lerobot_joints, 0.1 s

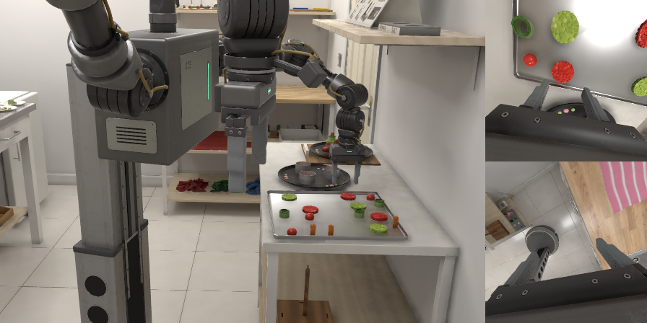R joints -9 131 13 111 -75 38 124, 386 -508 1302, 0 0 -100, 0 -100 0, 110. L joints 87 61 -115 88 -63 0 43, 473 511 943, 0 0 -100, -96 -28 0, 63. Torso joints 872. Base. Camera 541 -1146 1521, -24 92 -30, 97 25 2
{"right_j1.pos": -9.0, "right_j2.pos": 130.8, "right_j3.pos": 13.2, "right_j4.pos": 110.6, "right_j5.pos": -74.6, "right_j6.pos": 37.6, "right_j7.pos": 124.1, "right_grip.pos": 100, "left_j1.pos": 87.3, "left_j2.pos": 61.3, "left_j3.pos": -114.6, "left_j4.pos": 88.0, "left_j5.pos": -63.1, "left_j6.pos": -0.2, "left_j7.pos": 43.2, "left_grip.pos": 57, "t1.pos": 871.7, "forward.pos": 0.0, "left.pos": 0.0, "turn_left.pos": 0.0}

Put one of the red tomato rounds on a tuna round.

{"right_j1.pos": -8.8, "right_j2.pos": 130.8, "right_j3.pos": 13.2, "right_j4.pos": 110.8, "right_j5.pos": -74.7, "right_j6.pos": 37.6, "right_j7.pos": 124.3, "right_grip.pos": 100, "left_j1.pos": 84.6, "left_j2.pos": 58.2, "left_j3.pos": -113.2, "left_j4.pos": 84.2, "left_j5.pos": -62.1, "left_j6.pos": 0.0, "left_j7.pos": 50.4, "left_grip.pos": 57, "t1.pos": 871.6, "forward.pos": 0.1, "left.pos": 0.0, "turn_left.pos": 0.0}
